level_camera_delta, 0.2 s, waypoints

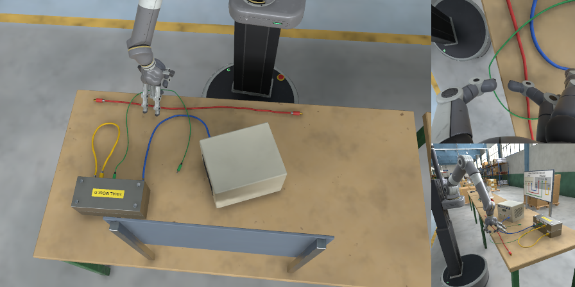R -273 1504 923, 19 98 -8, -36 0 -93, 20, tips 0 -24 157, 30 122 159, 0 19 158, -30 123 158. Base. Camera 2408, -3 91 40, 100 3 0

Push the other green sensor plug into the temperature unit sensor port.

R499476495500502501496t500502499i500500501m500496499r500499501 B500500500
